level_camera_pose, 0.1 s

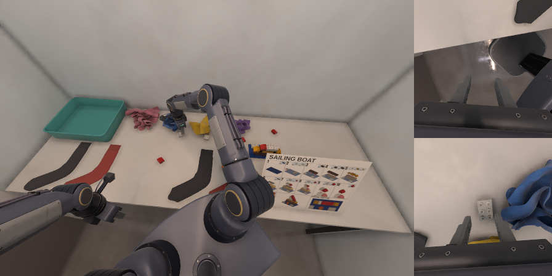R -166 748 592, 0 100 0, -45 1 89, 44. L -339 610 90, 0 100 0, 94 0 -35, 44. Base. Head -33 55. Camera 811, 0 82 58, 100 0 0
R459687398500600500455501589044 L415652273500600500594500465044 B500500500 E500500

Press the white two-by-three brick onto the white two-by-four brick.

R457690399500600500454500589044
